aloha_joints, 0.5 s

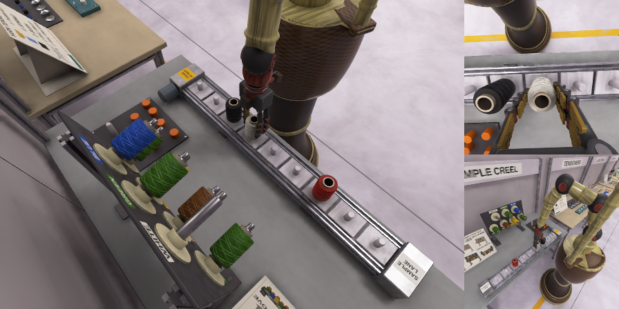R joints -39 18 48 104 0 11 21, 350 258 101, -1 0 -100, -30 95 0, 55. Torso joints 438. Base. Camera 617 723 820, -19 -47 -86, -91 41 -2
[-0.676, 0.312, 0.831, 1.810, 0.003, 0.191, 0.366, 0.42, 0.438, 0.000, 0.000, 0.000]

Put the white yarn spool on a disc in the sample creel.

[-0.676, 0.224, 0.793, 1.867, 0.003, 0.260, 0.367, 0.31, 0.438, 0.000, 0.000, 0.000]
